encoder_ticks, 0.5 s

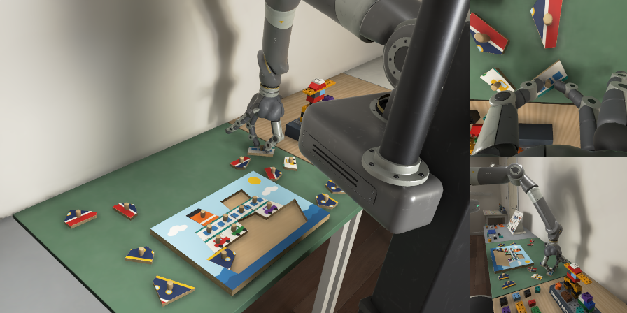R joints -4 76 -22 75 27 42 -66, 672 -105 35, 0 0 -100, 93 36 0, 20, tips 0 -22 176, 30 119 162, 0 21 178, -30 124 157. Torso joints 948. Base. Camera -436 630 782, 74 -43 -52, -45 -89 9
1998,2915,1797,2901,2361,2528,1298,20,0,-22,176,30,119,162,0,21,178,-30,124,157,948,0,0,2048

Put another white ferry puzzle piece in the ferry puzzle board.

1998,2914,1798,2902,2361,2526,1298,5,0,-15,176,30,124,157,0,13,178,-30,124,157,948,0,0,2048
